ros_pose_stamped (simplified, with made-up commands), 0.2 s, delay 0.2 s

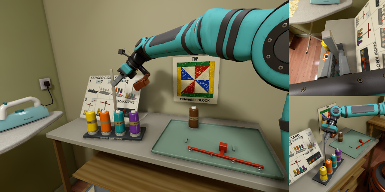R 687 484 255, 10 73 -67, 99 -14 0, 11. Camera -54 282 379, 96 8 -25, 7 -100 -6
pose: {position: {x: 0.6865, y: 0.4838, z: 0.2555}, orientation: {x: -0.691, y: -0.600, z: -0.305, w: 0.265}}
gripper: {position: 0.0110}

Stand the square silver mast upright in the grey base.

pose: {position: {x: 0.6862, y: 0.4840, z: 0.2444}, orientation: {x: -0.690, y: -0.600, z: -0.305, w: 0.266}}
gripper: {position: 0.0002}
